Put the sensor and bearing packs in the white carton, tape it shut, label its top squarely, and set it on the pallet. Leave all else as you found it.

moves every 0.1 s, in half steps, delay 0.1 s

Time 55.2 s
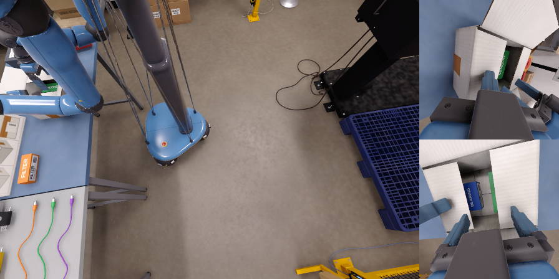C571 R289679392481597488483509598094e361650443 L280681368473577558486438577000e374649344

R545498490514500492500
R543498494514500492500
R526498497508500494500
R507498499503500498500
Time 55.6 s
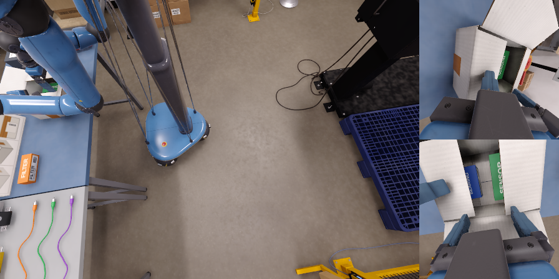C571 R297678391486599498483500599094e361649441 L280681368473577558487437577000e374649344

R500500500
hold
L498494497497504502500
R505502496499504496500 L491458492490522513500
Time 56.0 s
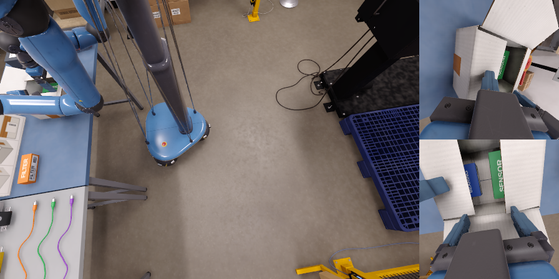C571 R297678391486599498483499599094e361649441 L280680368473577558488438577000e374649344

R511506494498506491500 L483422488484540525500
R509514495500504490500 L467430488475548527500
R504522499 L453456491469550525500
R502528499501500494500 L442468494467550523500
